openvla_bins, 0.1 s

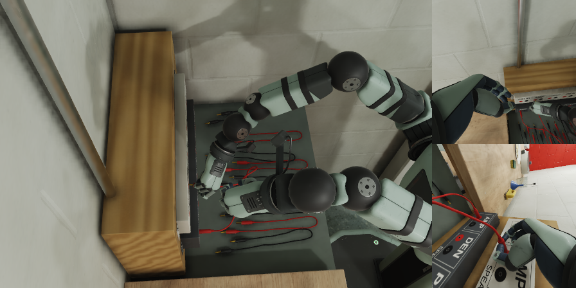R -43 114 1196, -55 38 74, -8 86 -50, 2, tips 15 28 90, 15 48 92, 5 38 52, -8 36 47. L 39 79 850, -8 -13 99, 90 -44 1, 9, tips 13 -29 105, 18 -50 105, 3 -50 105, -10 -51 102. Base. Camera 1363, -1 -50 -87

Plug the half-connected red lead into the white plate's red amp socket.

126 128 128 128 128 128 0 128 129 127 129 127 128 128 128 128 128 128 128 128 128 128 128 128 128 28 128 128 128 128 128 128 128 128 128 128 128 128 128 128 128
